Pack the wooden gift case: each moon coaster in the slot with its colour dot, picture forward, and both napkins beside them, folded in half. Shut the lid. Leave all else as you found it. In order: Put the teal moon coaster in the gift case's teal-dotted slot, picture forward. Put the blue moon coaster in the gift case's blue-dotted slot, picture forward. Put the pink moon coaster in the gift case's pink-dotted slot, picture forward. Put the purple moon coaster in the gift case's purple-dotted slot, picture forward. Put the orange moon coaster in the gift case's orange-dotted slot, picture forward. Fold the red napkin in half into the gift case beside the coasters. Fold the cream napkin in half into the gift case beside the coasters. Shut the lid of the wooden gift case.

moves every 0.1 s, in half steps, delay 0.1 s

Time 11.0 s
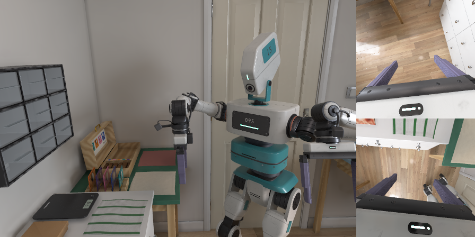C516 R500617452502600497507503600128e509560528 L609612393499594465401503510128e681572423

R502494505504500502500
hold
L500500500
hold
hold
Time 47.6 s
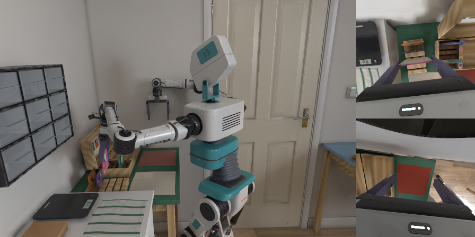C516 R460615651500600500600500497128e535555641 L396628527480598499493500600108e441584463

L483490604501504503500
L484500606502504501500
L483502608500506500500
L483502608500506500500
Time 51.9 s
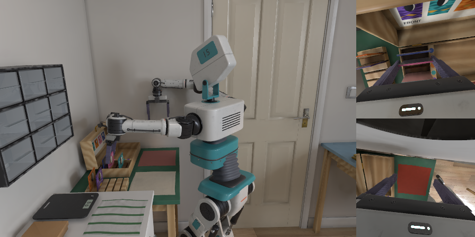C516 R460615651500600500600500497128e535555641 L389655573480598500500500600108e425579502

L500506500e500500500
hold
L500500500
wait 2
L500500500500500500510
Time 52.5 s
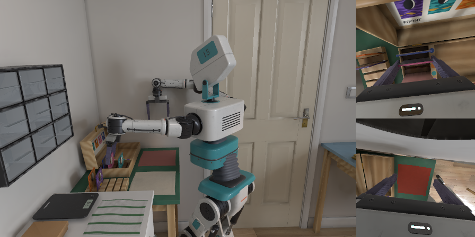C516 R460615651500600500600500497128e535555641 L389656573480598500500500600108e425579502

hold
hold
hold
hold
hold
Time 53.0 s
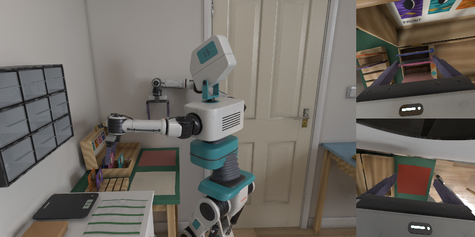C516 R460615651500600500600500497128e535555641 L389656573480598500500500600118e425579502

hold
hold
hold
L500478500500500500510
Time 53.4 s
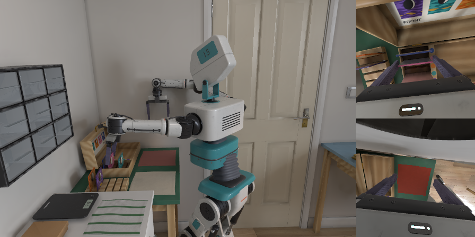C516 R460615651500600500600500497128e535555641 L389656573480598500500500600118e425579502

L501454498
L501434489
L498430472
L497452440500498500500
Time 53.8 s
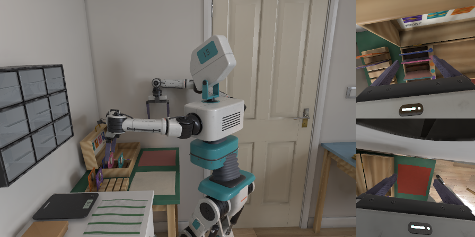C516 R460615651500600500600500497128e535555641 L389648572480598500500500600125e426577501

L497480409500496500500e519502418
L496496393500494500500e527508408
L495500390
L497500391498496499500
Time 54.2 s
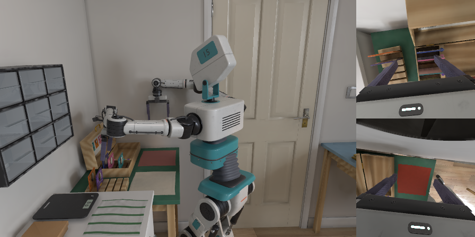C516 R460615651500600500600500497128e535555641 L388641554479598500497500600128e430577485

L497500391498496499500
L497502400498496499500
L496504415500496500500
L497512445
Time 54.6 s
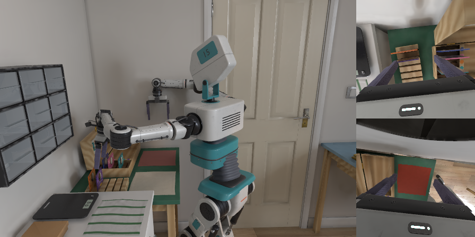C516 R460615651500600500600500497128e535555641 L388641531479598499495500600128e438583467

L498518472497498501500
L500514491
hold
hold
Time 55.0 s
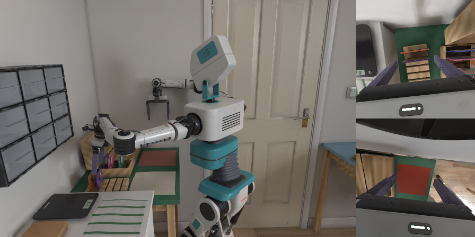C516 R460615651500600500600500497128e535555641 L387644523479598498493500600128e442586462

hold
L500516500
L501532498501500498500
L499540497
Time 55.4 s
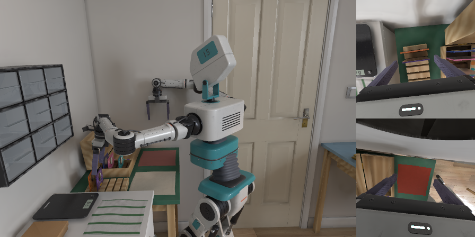C516 R460615651500600500600500497128e535555641 L387645523479598498493501600128e442586462

L499540497
L500538500
L500530500
L500518500
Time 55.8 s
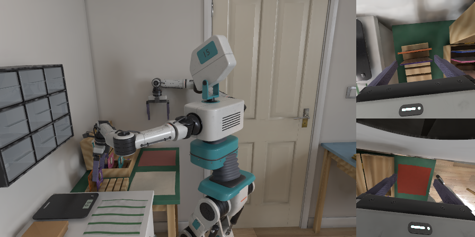C516 R460615651500600500600500497128e535555641 L387654523480598498493500600128e442587461

hold
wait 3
L500500500500500500474
hold
hold
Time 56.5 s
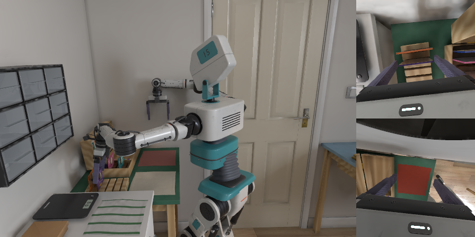C516 R460615651500600500600500497128e535555641 L387656523480598498493500600128e442587461

hold
hold
hold
hold
L500500500500500500493
hold
L500500500500500500504
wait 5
L500476500
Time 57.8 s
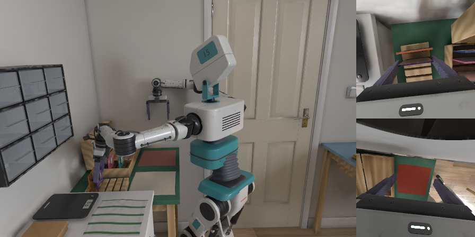C516 R460615651500600500600500497128e535555641 L387656523480598498493500600107e442587461

L500448500
L500422500
L499404502
L502396505
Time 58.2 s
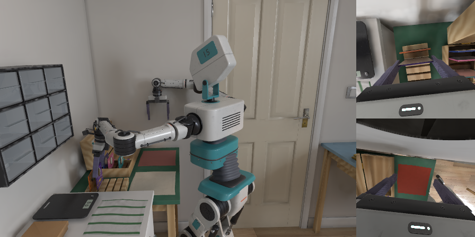C516 R460615651500600500600500497128e535555641 L387647523480598498493500600108e442586461

L506400514
L520426544
L537456577500502500500e474466543
L548482596500504500500e473460549
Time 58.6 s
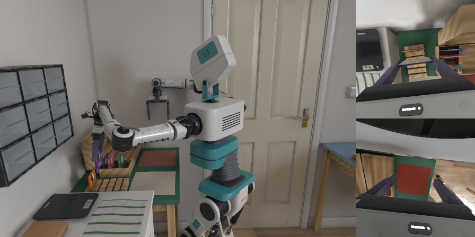C516 R460615651500600500600500497128e535555641 L389626527480598499493500600108e439582466

L549494601500504500500e472464555
L551500602500504500500
L551500602502506501500
L553500603
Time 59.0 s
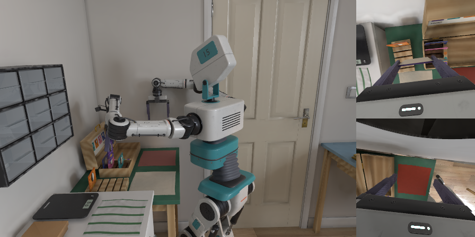C516 R460615651500600500600500497128e535555641 L400624549479598498496501600108e432574479

L550504600501504498500
L540526581501504498500
L527548557e491498545
L515562528
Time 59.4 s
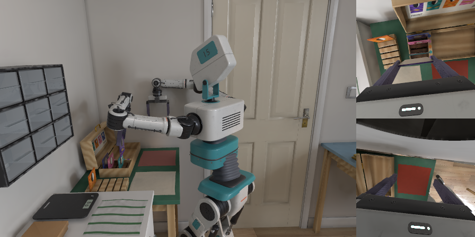C516 R460615651500600500600500497128e535555641 L410626569480598499499501600108e428570496

L504564509
L500554500
L498534499
L501514498
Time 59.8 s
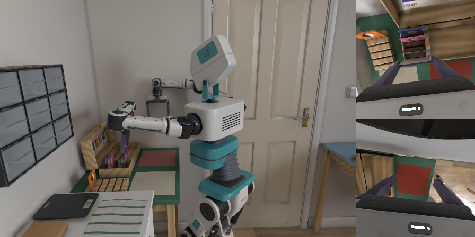C516 R460615651500600500600500497128e535555641 L412640573480598500499500600108e427573498

hold
hold
hold
hold
L500500500500502500500
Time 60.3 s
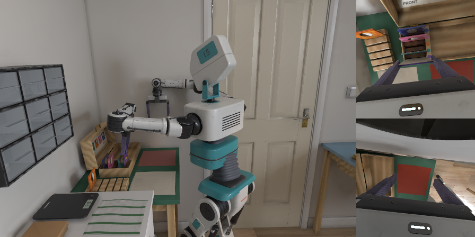C516 R460615651500600500600500497128e535555641 L412641573480598500499500600108e426574498

L500502500
L501506498
L501510498
L500510500
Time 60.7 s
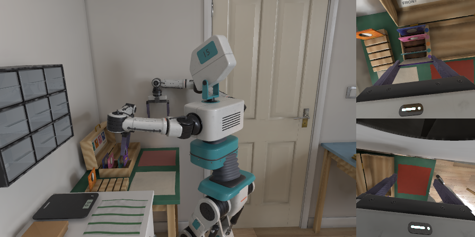C516 R460615651500600500600500497128e535555641 L413642573480598500500500600108e426574498

L500510500
L500510500
L500510500
L500510500
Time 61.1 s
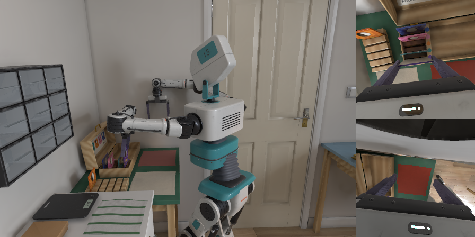C516 R460615651500600500600500497128e535555641 L412645573480598500500500600108e426575498

L500512500
L500512500
L500510500
L500508500
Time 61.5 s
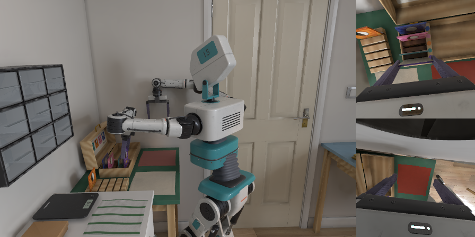C516 R460615651500600500600500497128e535555641 L412648573480598500500500600108e426576498

L500510500
L500510500
L500510500
L500510500
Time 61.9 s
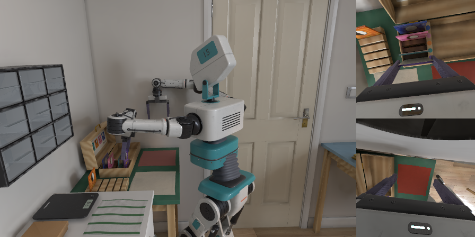C516 R460615651500600500600500497128e535555641 L412650573480598500500500600108e426577498

L500510500
L500510500
L500510500
L500510500e500496504
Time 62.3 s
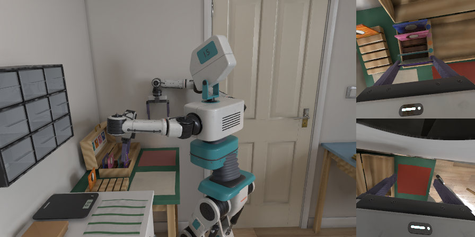C516 R460615651500600500600500497128e535555641 L412652573480598500500500600108e426578498

L500510500
L500510500
L500512500
L500510500
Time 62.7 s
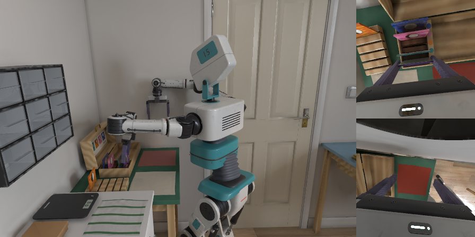C516 R460615651500600500600500497128e535555641 L412655573480598500500500600108e426578498

L502510501
L502508501
hold
hold
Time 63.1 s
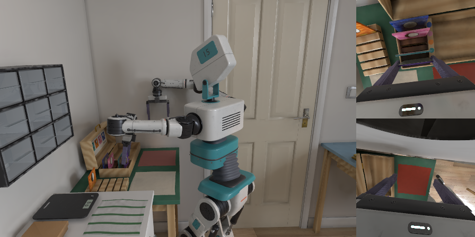C516 R460615651500600500600500497128e535555641 L412657573480598500500500600108e426579499

hold
L498500499499500502510
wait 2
L501500498
hold
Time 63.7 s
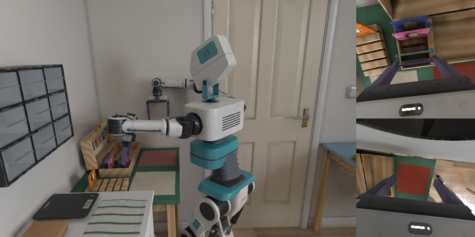C516 R460615651500600500600500497128e535555641 L412657573479598500500500600117e426579499

hold
hold
hold
hold
L500496500500500500510
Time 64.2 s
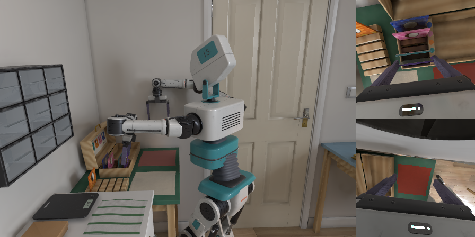C516 R460615651500600500600500497128e535555641 L412657573479598499500501600118e426579499

L500476500
L498454499
L494436490
L486430475
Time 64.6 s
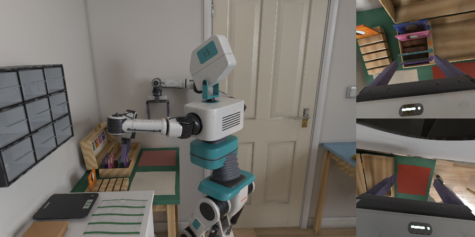C516 R460615651500600500600500497128e535555641 L412650572479598500500500600128e426577498

L470452444501498498500
L455482416500496500500
L446498403500496500500e527516417
L444500402500496500500e530516423
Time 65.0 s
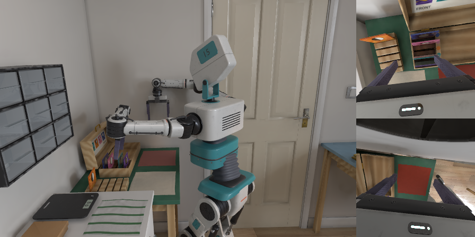C516 R460615651500600500600500497128e535555641 L405642559479598500499500600128e429577487

L444500402500496500500
L445500400499496502500
L444500402499496502500
L444500407497496501500
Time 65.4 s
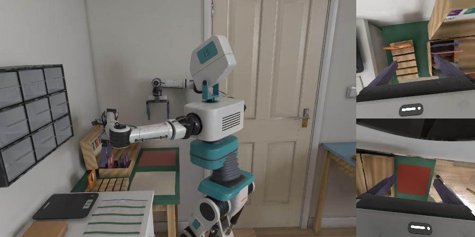C516 R460615651500600500600500497128e535555641 L392642537479598500496499600128e436582470

L438502424498496499500
L435504447
L453512474499498502500
L475518492
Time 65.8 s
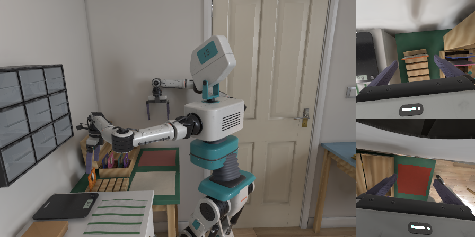C516 R460615651500600500600500497128e535555641 L379642523480598499494499600128e440585465

L491514500
hold
hold
hold
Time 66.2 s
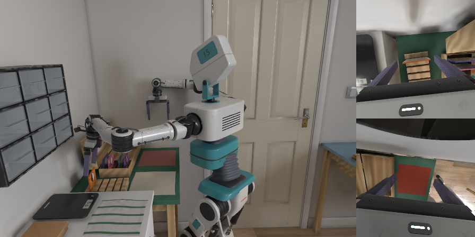C516 R460615651500600500600500497128e535555641 L377645522479598499493500600128e439585465

L498514504
L499530506
L501540503
L502540501
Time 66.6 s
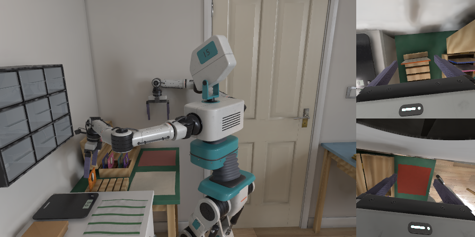C516 R460615651500600500600500497128e535555641 L377649523479598499493500600128e439585466

L500536500
L500528500
L500516500
hold
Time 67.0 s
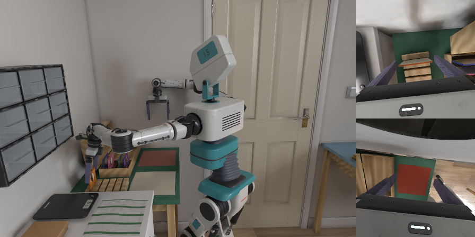C516 R460615651500600500600500497128e535555641 L377656523479598499493500600128e439586466

hold
hold
L500500500500500500474
hold
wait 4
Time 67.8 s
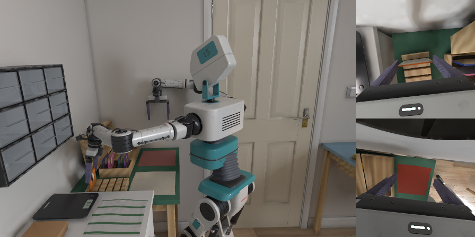C516 R460615651500600500600500497128e535555641 L377656523479598499493500600107e439586466

hold
L500500500500500500493
hold
L500500500500500500504
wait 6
L500476500
L500450500
L499422502
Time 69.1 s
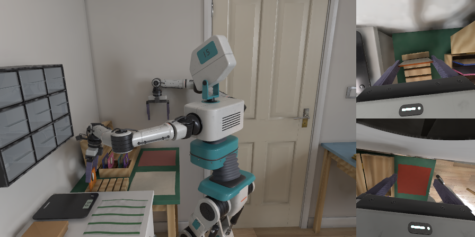C516 R460615651500600500600500497128e535555641 L377655523479598498493500600107e439586466

L500406500
L501396503e493480514
L507400508e488476519
L527424534e490474520
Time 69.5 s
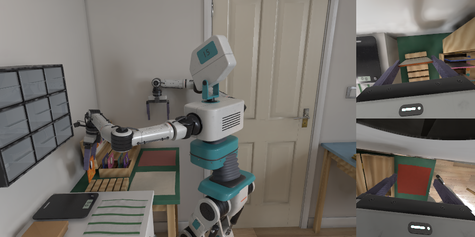C516 R460615651500600500600500497128e535555641 L377635523479598499494500600108e438583467

L548456565500502500500
L548480587498504499500
L542496602499504497500
L536502610501504498500
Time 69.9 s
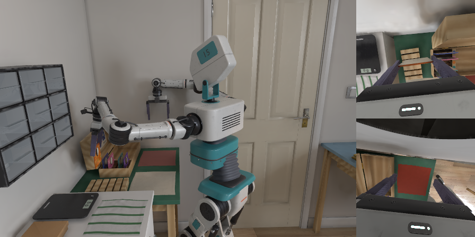C516 R460615651500600500600500497128e535555641 L385624535479598498495500600108e435578473

L531500610502506501500
L531500610502506501500
L530504605e482474579
L524524584502504501500
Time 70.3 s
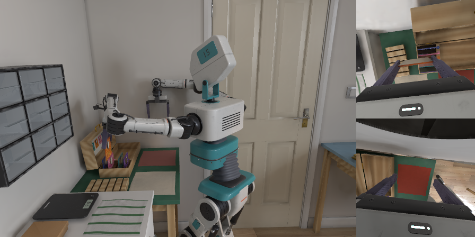C516 R460615651500600500600500497128e535555641 L393624559479598499498501600108e429573489

L517548558
L508564529
L502566510
L500552500
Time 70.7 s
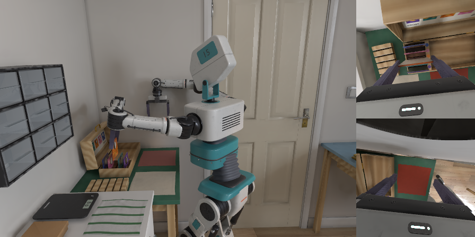C516 R460615651500600500600500497128e535555641 L397633573479598500500500600108e426572500

L501532498
L501514498
hold
hold
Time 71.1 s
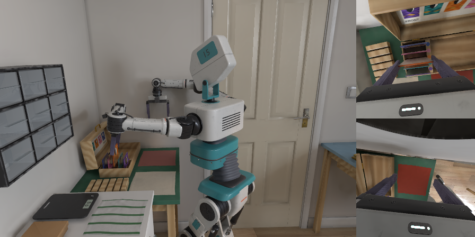C516 R460615651500600500600500497128e535555641 L397641573479598500500500600108e426576499

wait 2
L498500499
L496502500
L496506500
L500508500498500499500
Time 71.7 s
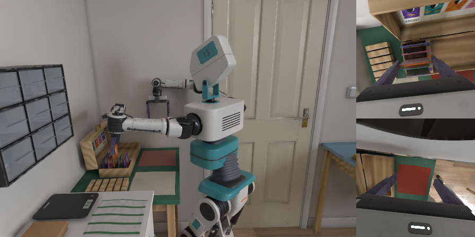C516 R460615651500600500600500497128e535555641 L396642573479598500500500600108e426576499

L501508498
L500510500
L500510500
L500510500
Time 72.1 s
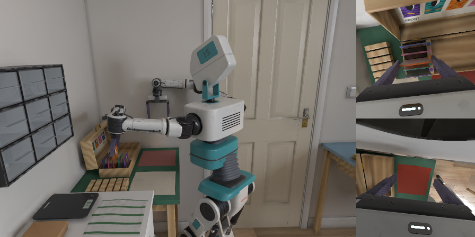C516 R460615651500600500600500497128e535555641 L396644573479598499500501600108e426576500

L500510500
L500510500
L500510500e501496498
L500510500
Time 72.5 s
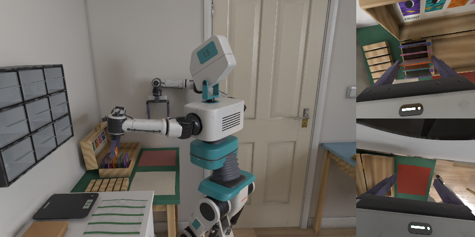C516 R460615651500600500600500497128e535555641 L396647573479598499500501600108e426577500

L500510500
L500510500
L500510500
L500510500
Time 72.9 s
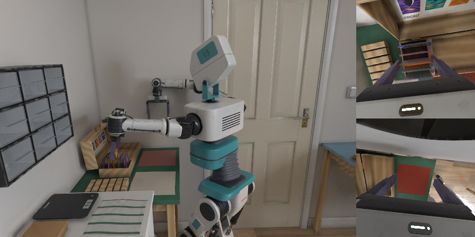C516 R460615651500600500600500497128e535555641 L396649573479598499500501600108e426577500

L500510500
L501510498
L503510499
L502510501
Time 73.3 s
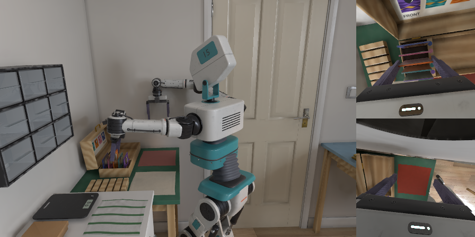C516 R460615651500600500600500497128e535555641 L396651573479598499500501600108e426578500

L500510500
L500510500
L500510500
L500510500
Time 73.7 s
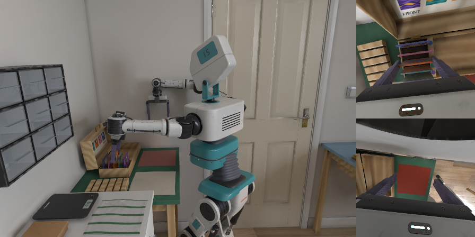C516 R460615651500600500600500497128e535555641 L397654573479598499500501600108e425579500

L500510500
L500510500
L500508500
hold
